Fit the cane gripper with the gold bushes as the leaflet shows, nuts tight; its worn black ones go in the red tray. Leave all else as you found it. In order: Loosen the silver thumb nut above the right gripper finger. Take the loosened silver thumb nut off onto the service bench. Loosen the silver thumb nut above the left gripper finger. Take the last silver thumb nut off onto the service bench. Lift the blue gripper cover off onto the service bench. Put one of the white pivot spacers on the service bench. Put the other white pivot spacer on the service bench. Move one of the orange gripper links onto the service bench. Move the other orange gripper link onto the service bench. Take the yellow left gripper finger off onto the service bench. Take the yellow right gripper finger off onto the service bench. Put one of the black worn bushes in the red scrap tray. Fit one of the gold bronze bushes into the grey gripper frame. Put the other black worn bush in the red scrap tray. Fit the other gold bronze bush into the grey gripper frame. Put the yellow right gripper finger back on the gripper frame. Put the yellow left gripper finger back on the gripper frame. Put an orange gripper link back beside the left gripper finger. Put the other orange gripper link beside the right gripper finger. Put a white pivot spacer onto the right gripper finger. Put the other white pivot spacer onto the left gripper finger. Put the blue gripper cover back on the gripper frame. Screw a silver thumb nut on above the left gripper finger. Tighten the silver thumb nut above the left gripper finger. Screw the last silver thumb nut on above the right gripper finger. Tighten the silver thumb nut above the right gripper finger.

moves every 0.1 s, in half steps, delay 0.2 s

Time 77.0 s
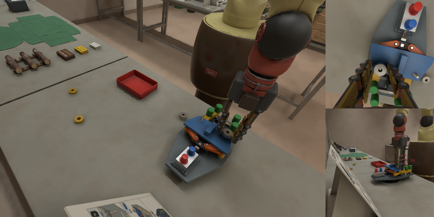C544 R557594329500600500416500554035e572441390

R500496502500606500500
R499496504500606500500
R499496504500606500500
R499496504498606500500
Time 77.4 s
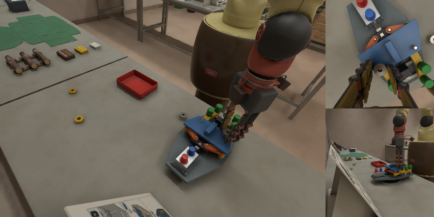C544 R556594329500600500480500598035e572441390

R499496504498600500500
R499496504500562500500
R500496502500522500500
hold
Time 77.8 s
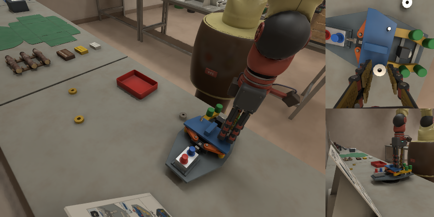C544 R556594330500600500551500586035e572441390

R499496504500500500482
R499496504
hold
hold
hold
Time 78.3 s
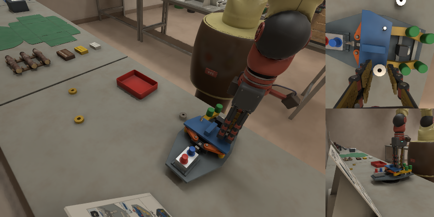C544 R556594330500600500555500584035e572441390

hold
hold
hold
hold
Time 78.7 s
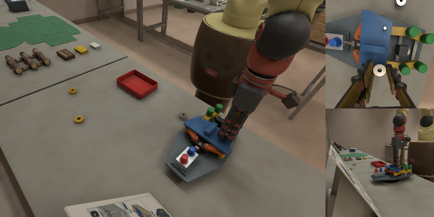C544 R556594330500600500554500584029e572441390

hold
R500496502500456500500
R500496502500414500500
R500496502500400500500
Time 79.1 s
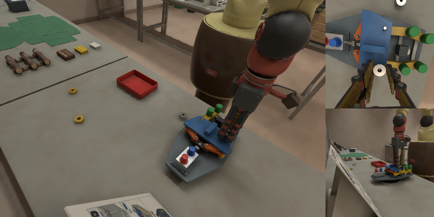C544 R556594330500600500551500586028e572441390

R500496502500398500500
R500496502498398500500
R500496502500398500500
R500496502500398500500
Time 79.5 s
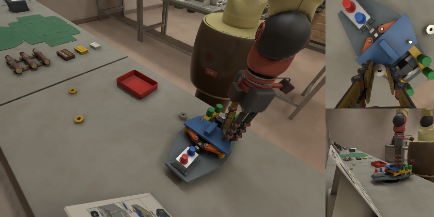C544 R556594330500600500478500598028e572441390

R500496502498398500500
R499496504500398500500
R499494504500396500500
R499494504500396500500
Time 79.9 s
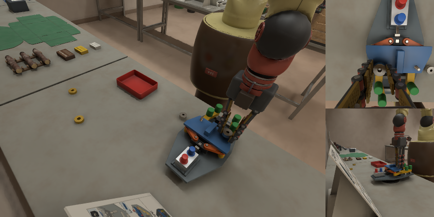C544 R556594329500600500417500555028e572441390

R499494504500398500500
R499494504500398500500
R499494504500398500500
R499494504500398500500
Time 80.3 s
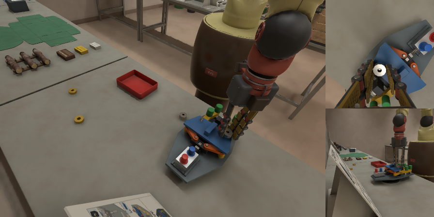C544 R556594329500600500402500481028e572441390

R499494504500398500500
R499494504500398500500
R499494504500398500500
R499492504500398500500
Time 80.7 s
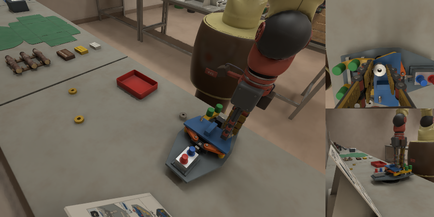C544 R556594329500600500442500418028e572441391

R499492504500398500500
R499494504500398500500
R500496502500404500500
R499498504500440500500
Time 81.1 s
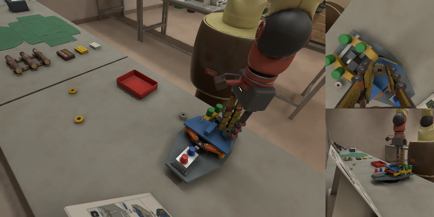C544 R556593330500600500515500401028e572440391

R499496504498478500500
hold
hold
R500492502
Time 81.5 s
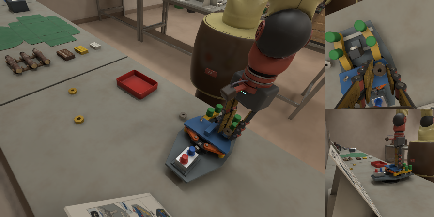C544 R556593330500600500550500414028e572440391

R499486504500502500500
R497474520500510500500
R492466537500520500500
R487468555500530500500
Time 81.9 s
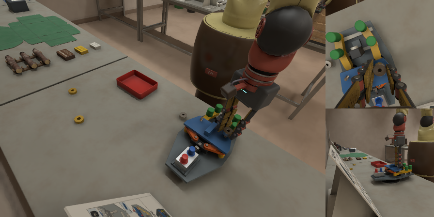C544 R556592330500600499549499413028e572440392

R486476561502536500500
R486486563502536500500
R486494563502536500500
R486498563500538500500
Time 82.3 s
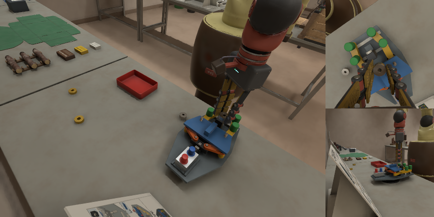C544 R553586341500600499527499404028e572433400

R485502564500538500500
R487506565502536500500
R487512567502536500500
R485518564500538500500
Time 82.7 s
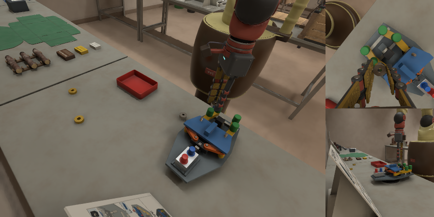C544 R550587355500600499500499400028e570430407

R485526564500538500500
R485538564502536500500
R486554563502536500500
R487572555500532502500
